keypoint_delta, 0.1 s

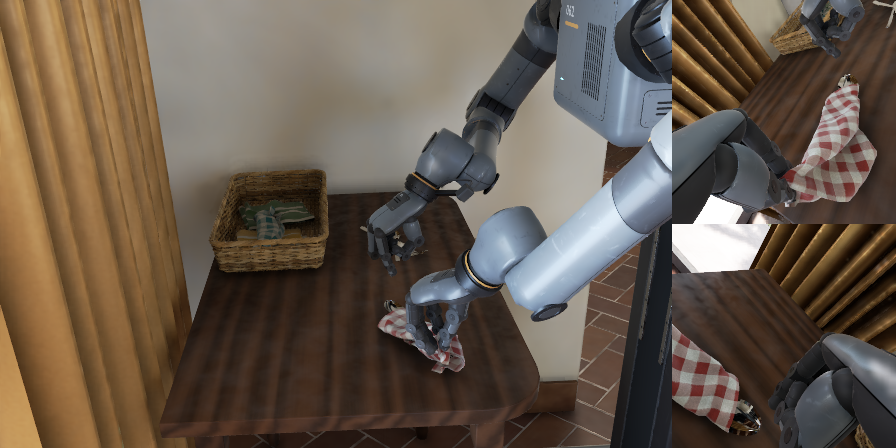R 79 557 1081, 0 100 0, -96 0 -28, 0, tips 24 45 82, 24 50 124, 6 43 75, -13 41 67. L 128 544 831, 1 100 7, 82 3 -57, 0, tips 13 -40 124, 23 -46 123, 6 -52 126, -13 -48 121. Base. Camera 648, -2 40 92, 100 4 0

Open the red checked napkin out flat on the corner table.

R501529498t500500499i500498500m500500501r500500500 L500500500t508465482i498517491m500514493r500500500 B500500500
